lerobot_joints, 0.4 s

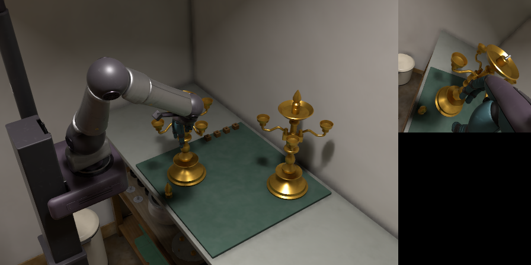R joints 82 36 70 123 6 43 -91, 373 -16 311, -4 2 -100, 33 94 1, 42, tips 15 18 124, 24 75 126, 7 75 126, -10 41 66, -21 39 60. Torso joints 893. Base. Camera -222 -1135 1258, 42 69 -59, 84 -53 -3
{"j1.pos": 81.8, "j2.pos": 36.2, "j3.pos": 70.0, "j4.pos": 123.4, "j5.pos": 5.9, "j6.pos": 42.7, "j7.pos": -90.5, "grip.pos": 44, "thumb_x.pos": 15.3, "thumb_y.pos": 17.9, "thumb_z.pos": 124.2, "index_x.pos": 24.2, "index_y.pos": 75.5, "index_z.pos": 125.7, "middle_x.pos": 6.6, "middle_y.pos": 75.3, "middle_z.pos": 125.5, "ring_x.pos": -9.9, "ring_y.pos": 40.7, "ring_z.pos": 65.7, "little_x.pos": -21.4, "little_y.pos": 38.6, "little_z.pos": 59.9, "t1.pos": 892.7, "forward.pos": 0.0, "left.pos": 0.0, "turn_left.pos": 0.0}

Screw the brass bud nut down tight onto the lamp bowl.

{"j1.pos": 61.0, "j2.pos": 54.7, "j3.pos": 52.7, "j4.pos": 124.0, "j5.pos": -12.7, "j6.pos": 34.4, "j7.pos": -101.5, "grip.pos": 44, "thumb_x.pos": 15.3, "thumb_y.pos": 17.9, "thumb_z.pos": 124.1, "index_x.pos": 24.2, "index_y.pos": 75.5, "index_z.pos": 125.7, "middle_x.pos": 6.7, "middle_y.pos": 75.2, "middle_z.pos": 125.5, "ring_x.pos": -10.0, "ring_y.pos": 40.8, "ring_z.pos": 65.2, "little_x.pos": -21.1, "little_y.pos": 38.6, "little_z.pos": 60.0, "t1.pos": 892.7, "forward.pos": 0.0, "left.pos": 0.1, "turn_left.pos": 0.0}
